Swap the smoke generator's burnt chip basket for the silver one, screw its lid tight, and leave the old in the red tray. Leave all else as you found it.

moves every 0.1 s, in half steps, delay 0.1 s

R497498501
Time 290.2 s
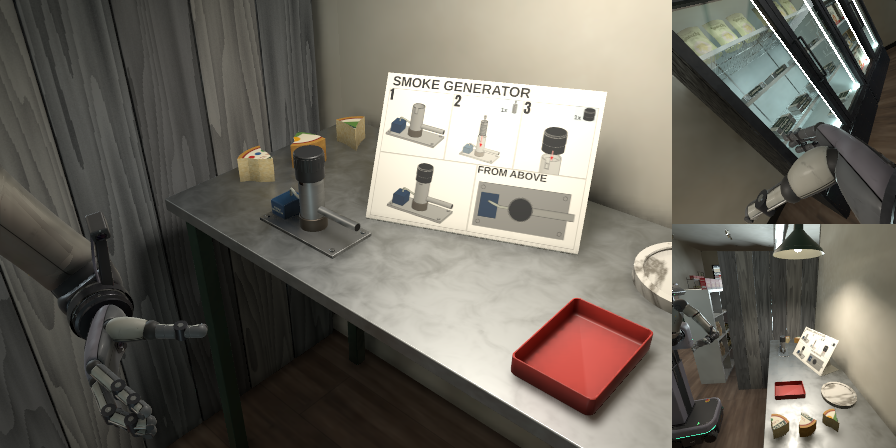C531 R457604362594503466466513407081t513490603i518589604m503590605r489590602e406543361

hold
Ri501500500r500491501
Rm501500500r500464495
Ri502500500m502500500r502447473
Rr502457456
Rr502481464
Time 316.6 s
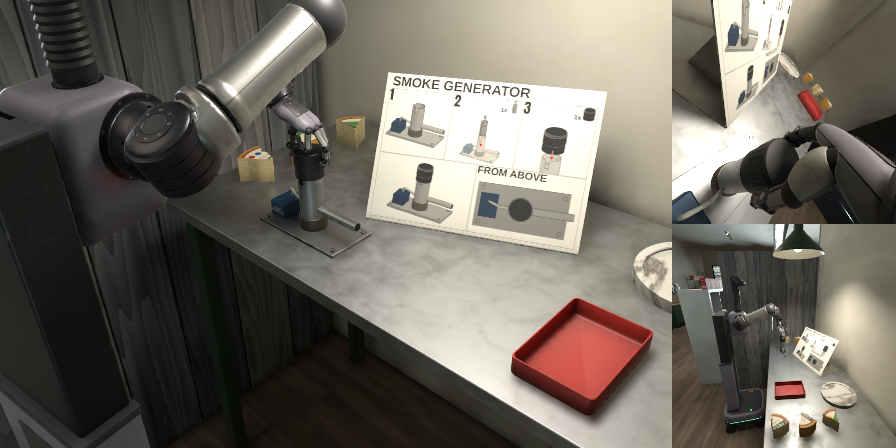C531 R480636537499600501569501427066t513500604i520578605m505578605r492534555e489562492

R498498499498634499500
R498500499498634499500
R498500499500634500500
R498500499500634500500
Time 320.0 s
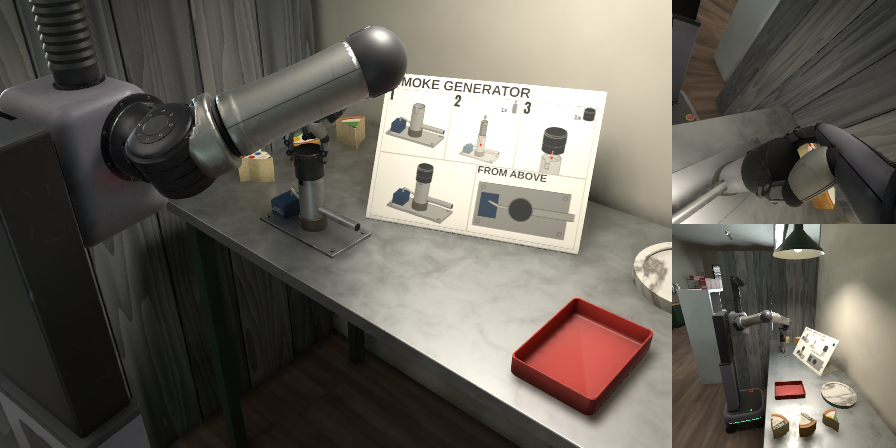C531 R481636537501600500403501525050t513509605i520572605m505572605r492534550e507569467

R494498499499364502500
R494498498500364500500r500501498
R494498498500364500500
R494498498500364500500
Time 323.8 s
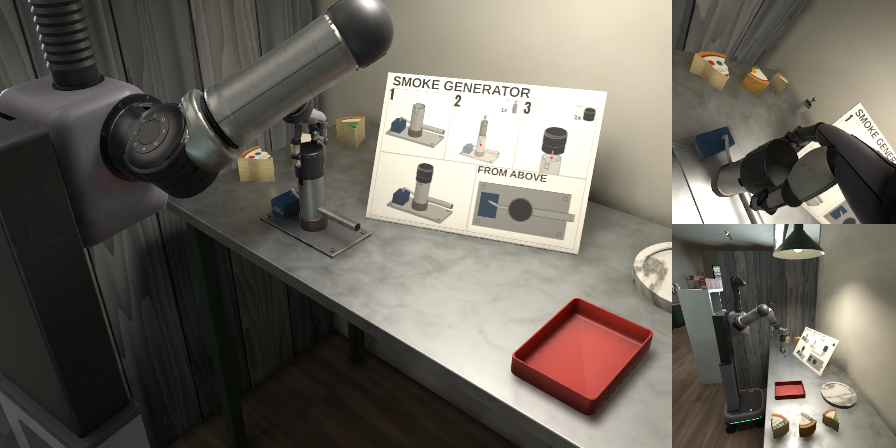C531 R480635537499600500547501588067t512499605i520579606m505579605r492534554e504556459

R498500499501504498500
R498500499500526500500t500501500
R497500501500552500500e489496541
R497498501498586499500
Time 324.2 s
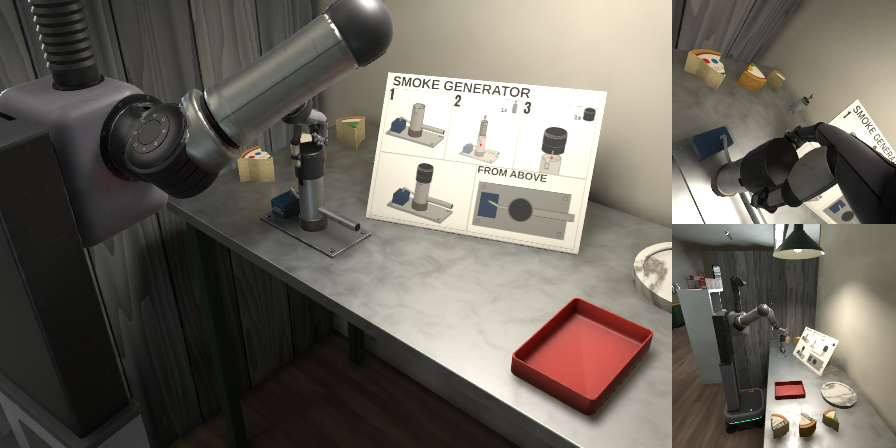C531 R480635537499600500557501582065t513500605i520578606m505578605r492534555e503555461

R497498503498610499500
R496500500499626497500
R496500500501632498500
R496500500501632498500
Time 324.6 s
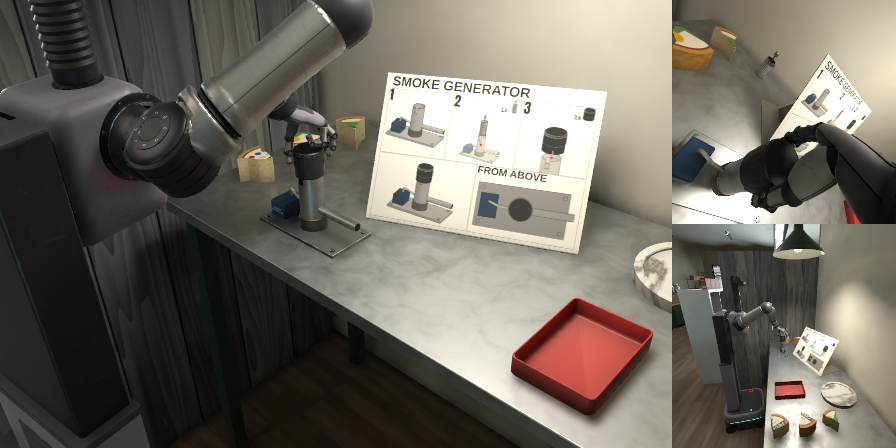C531 R480635537499600500596501528065t513500605i520578606m505578605r492534555e496554477

R496498500501632498500
R498498499498632499500
R496498498498632499500
R496500498498632499500
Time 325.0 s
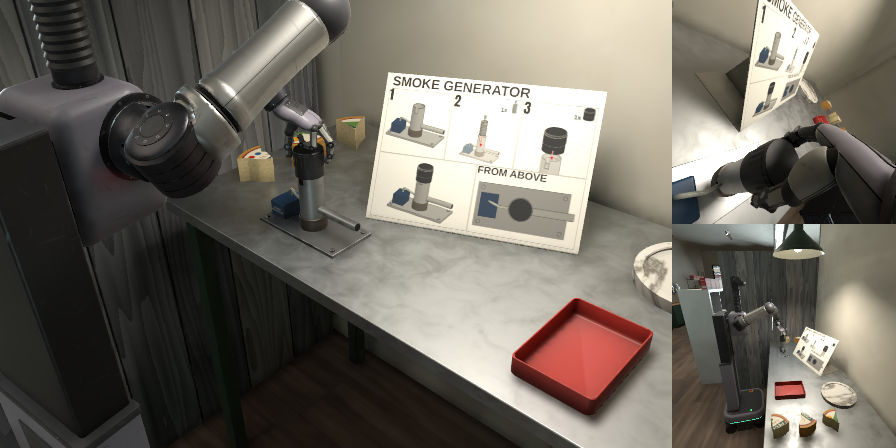C531 R480635537499600501588501452065t513500605i520578606m505578605r492534555e490558489

R496500500498632499500
R497500501500632500500
R498498499500632500500
R498498499500632500500
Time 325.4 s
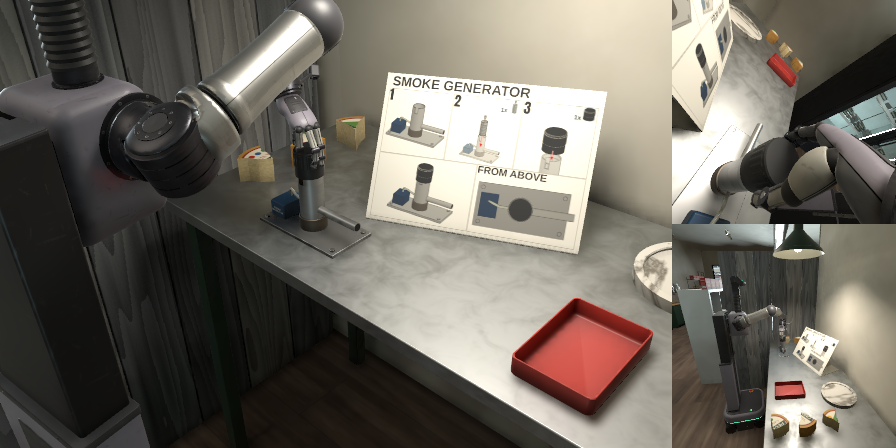C531 R480635538500600501529501404065t513500605i520578606m505578605r492534555e488564494

R498500499498632499500
R498500499498632499500
R498500499498634499500
R500498500500634500500
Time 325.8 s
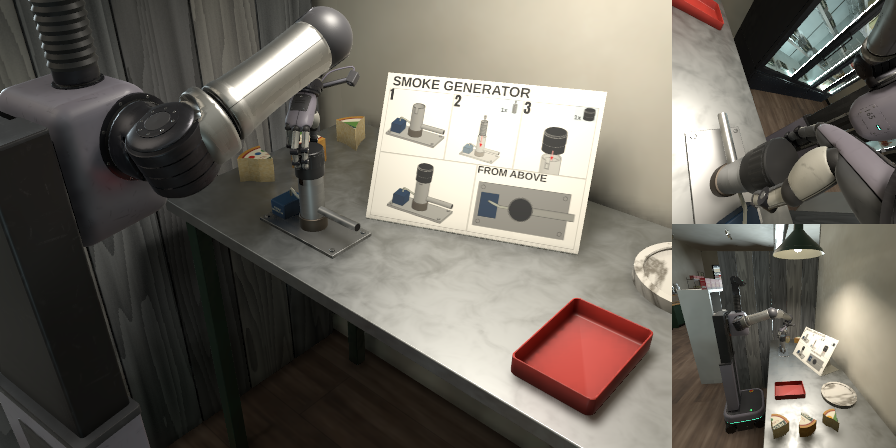C531 R480635538500600501454501411065t513500605i520578606m505578605r492534555e493568491

R499498497500634500500e558512425
R499498497500632500500e564520410
R498498499500632500500e562520400
R498498499500632500500
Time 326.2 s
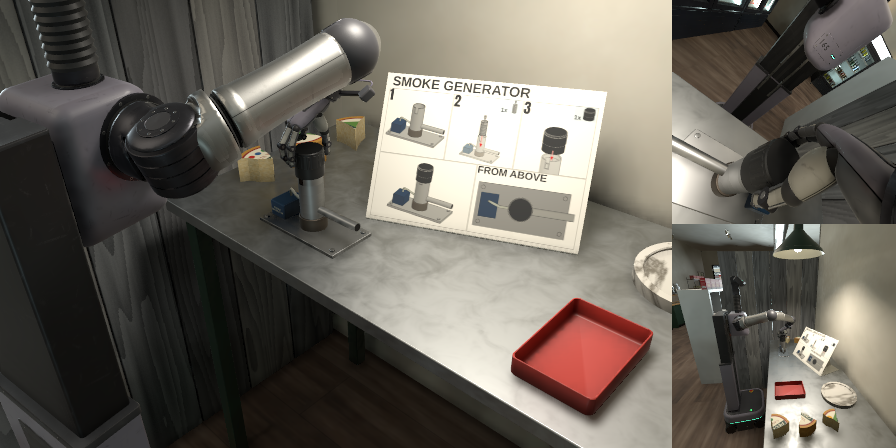C531 R480636537501600500405501469065t513500605i520578606m505578605r492534555e503570478

R496498498500634500500
R496498500502634501500
R496498500502630501500
R496498500501616503500
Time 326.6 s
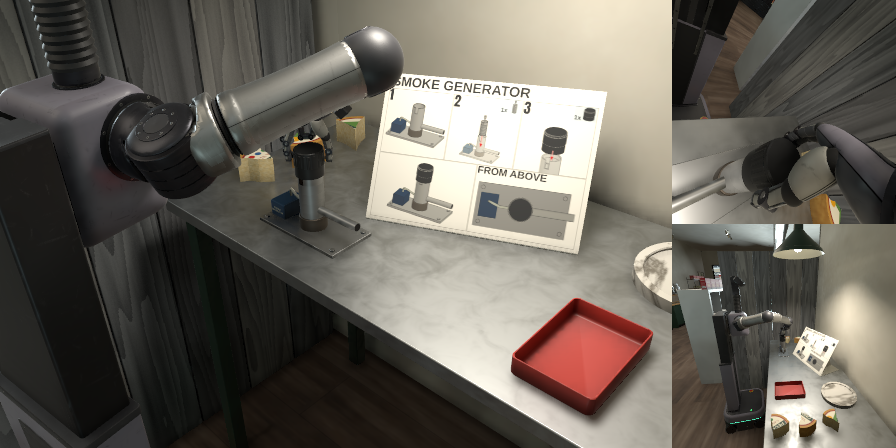C531 R480636537502600499410502544065t513500605i520578606m505578605r492534555e508566461

R496496500501594503500
R496496500501560503500
R497498501502530501500
hold
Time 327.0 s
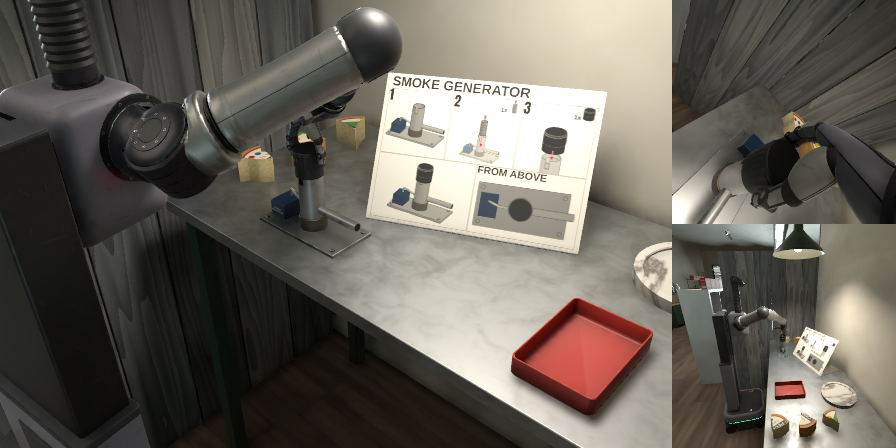C531 R480635537500600499437500577065t513500605i520578606m505578605r492534555e506559456

Rt500504500i500497500m500496500
Rm500495500
Rt500504500i500496500m500495500
Rt500504500i500496500m500495500
